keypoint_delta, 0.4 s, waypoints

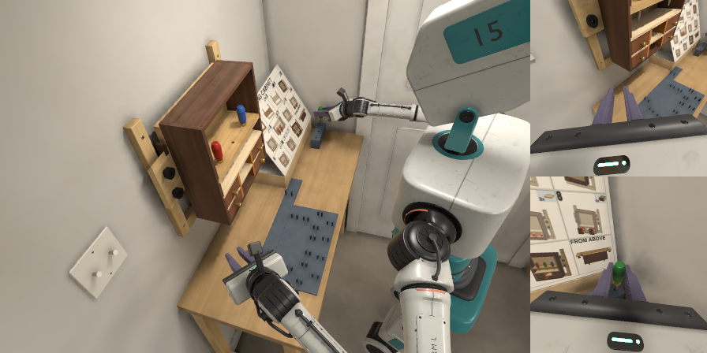R 148 923 1319, -57 47 67, 76 0 65, 25. L -157 731 459, -45 53 72, 85 0 53, 22. Base. Camera 1040, -8 70 71, 99 11 0

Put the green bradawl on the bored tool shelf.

R494456485516500513478500481 L500500500 B500500500
